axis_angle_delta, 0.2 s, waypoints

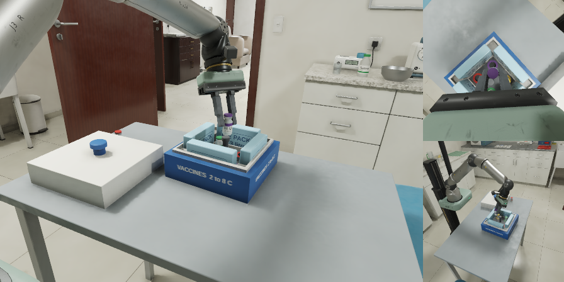R 597 -148 954, -29 -33 -90, -75 66 0, 23. Camera -23 -378 1190, 84 37 -40, 41 -91 3

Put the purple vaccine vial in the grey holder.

position: -0.8 -1.7 -3.6; rotation: 0.00 0.01 -1.00 6.3; gripper: 0.0
